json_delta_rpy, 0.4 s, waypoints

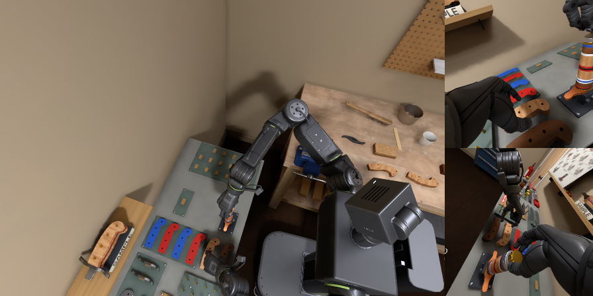R 457 -37 185, -3 -4 -100, 41 91 -5, 27, tips 12 21 104, 20 60 106, 5 61 105, -8 33 55, -18 33 49. L 474 123 83, 0 -40 -92, -99 12 -5, 24, tips 13 -14 104, 13 -64 106, 6 -36 62, -8 -34 55, -18 -33 50. Base. Camera 409 236 1122, 14 -50 -86, -97 -25 -1

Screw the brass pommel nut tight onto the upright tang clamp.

{"right": {"position": {"x": 2.2, "y": 0.6, "z": 0.5}, "rotation": {"roll": 2.9, "pitch": -0.6, "yaw": 53.9}, "grip": 0.27, "thumb": {"thumb_x": 0.0, "thumb_y": -1.0, "thumb_z": 0.0}, "index": {"index_x": 0.3, "index_y": -3.2, "index_z": 0.0}, "middle": {"middle_x": -0.1, "middle_y": -8.0, "middle_z": 0.1}, "ring": {"ring_x": 0.0, "ring_y": 0.1, "ring_z": 0.9}, "little": {"little_x": 0.1, "little_y": 0.1, "little_z": 0.6}}, "left": {"position": {"x": 0.5, "y": 0.1, "z": -0.3}, "rotation": {"roll": -0.1, "pitch": 0.0, "yaw": 0.0}, "thumb": {"thumb_x": -0.1, "thumb_y": -0.1, "thumb_z": 0.0}, "index": {"index_x": -0.1, "index_y": -0.2, "index_z": 0.0}, "middle": {"middle_x": 0.0, "middle_y": -0.2, "middle_z": -0.3}, "ring": {"ring_x": 0.0, "ring_y": -0.1, "ring_z": -0.8}, "little": {"little_x": 0.1, "little_y": 0.0, "little_z": 0.1}}, "base": {"forward": 0.1, "left": -0.1, "turn_left": 0.0}}
